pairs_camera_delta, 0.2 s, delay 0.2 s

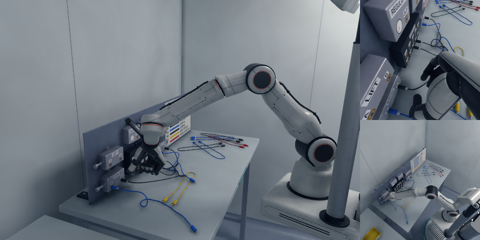R -190 234 1185, -52 83 18, 44 8 90, 26, tips 24 33 155, 24 100 157, 9 62 105, -14 57 94, -30 55 85. Base. Camera 1471, 1 -97 -26

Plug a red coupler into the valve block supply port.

position x=+0 y=-1 z=+0 thumb thumb_x=+0 thumb_y=+0 thumb_z=+0 index index_x=+0 index_y=+0 index_z=+0 middle middle_x=+0 middle_y=+0 middle_z=-1 ring ring_x=+0 ring_y=+0 ring_z=+0 little little_x=+0 little_y=+0 little_z=+0 | base forward=+1 left=-2 turn_left=+0.0
